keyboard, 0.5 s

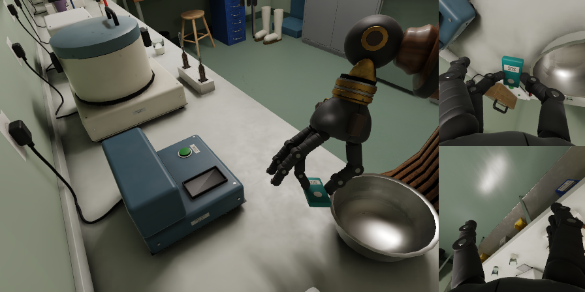R 94 266 1132, 0 100 0, -24 0 -97, 126, tips 0 -75 145, 23 74 147, 0 74 147, -23 74 147. L 131 374 305, -33 85 -41, 94 31 -12, 25, tips 0 23 144, 23 -77 145, 0 -20 146, -23 -77 145. Camera 501, -7 66 74, 99 11 0

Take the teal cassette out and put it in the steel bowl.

R> d2 w1 L> d76 f3 s25 q20 j8 x15
